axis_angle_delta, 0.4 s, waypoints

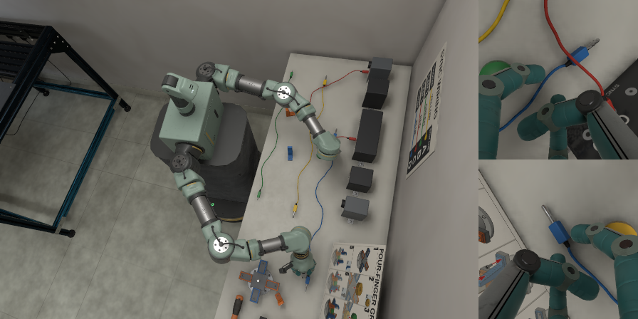R 561 -535 60, 13 -48 -87, -24 83 -50, 33, tips 0 28 103, 20 12 147, -20 11 146. L 605 57 63, 4 50 -86, 8 86 50, 34, tips 0 -28 103, 20 -12 147, -20 -12 146. Base. Camera 564 -563 1437, -24 32 -91, 96 19 -19

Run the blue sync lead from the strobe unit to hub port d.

right position: 0.1 0.3 0.0; gripper: 3.3; thumb: 0.0 0.0 0.0; index: 0.0 0.0 0.0; middle: 0.0 0.0 0.0
left position: 0.1 0.3 0.0; gripper: 3.4; thumb: 0.0 0.0 -0.1; index: 0.0 0.0 0.0; middle: 0.0 0.0 0.0
base: 0.0 0.0 0.0
